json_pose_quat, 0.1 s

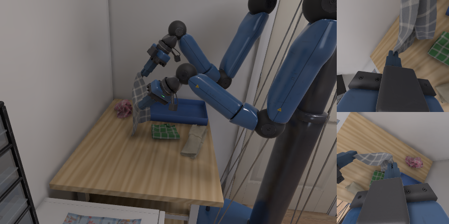R 560 -119 303, 57 7 -82, 51 -81 29, 3. L 556 26 213, 70 -21 -68, -69 -42 -58, 2. Base. Camera 480 828 583, -3 -90 -44, -100 0 6
{"right": {"position": [0.560, -0.119, 0.303], "rotation": [0.062, 0.905, 0.301, 0.294], "gripper": 0.003}, "left": {"position": [0.556, 0.026, 0.213], "rotation": [0.124, -0.753, 0.523, -0.381], "gripper": 0.002}, "base": [0.000, 0.000, 0.000]}

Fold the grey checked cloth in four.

{"right": {"position": [0.559, -0.126, 0.296], "rotation": [0.085, 0.879, 0.372, 0.284], "gripper": 0.004}, "left": {"position": [0.557, 0.027, 0.220], "rotation": [0.137, -0.744, 0.550, -0.354], "gripper": 0.003}}
